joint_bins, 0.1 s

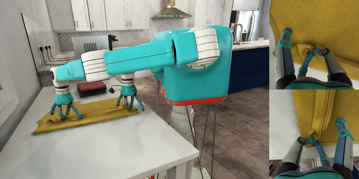R joints 71 16 -74 114 -110 97 46, 282 7 29, 1 0 -100, -48 -88 0, 0, tips 0 -7 123, 75 0 122, 0 6 123, -75 0 122. L joints 86 18 -82 48 -92 72 -55, 600 61 29, 11 -5 -99, -22 -97 2, 0, tips 0 5 123, 76 0 122, 0 -8 122, -84 0 118. Torso joints 383. Base. Camera 255 746 374, -1 -95 -32, -100 2 -6

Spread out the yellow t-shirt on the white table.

128 128 128 128 128 128 128 0 128 128 128 128 128 128 128 128 128 128 128 128 128 129 128 129 128 128 127 0 128 128 128 128 128 128 128 128 128 128 128 128 128 128 128 128
